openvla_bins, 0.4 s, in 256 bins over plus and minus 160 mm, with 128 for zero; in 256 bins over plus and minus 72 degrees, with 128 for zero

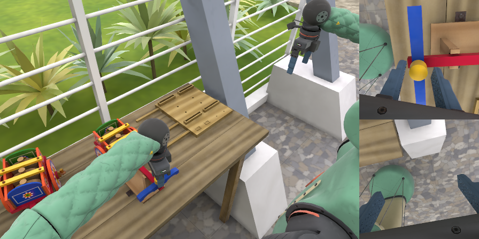R 474 -217 1031, 0 74 67, 73 -46 50, 110. L -72 194 849, 0 74 67, -45 -60 66, 38. Base. Camera 833, 0 -74 -67

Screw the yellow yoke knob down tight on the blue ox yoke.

128 128 128 128 128 128 255 128 128 128 128 128 128 1 128 128 128
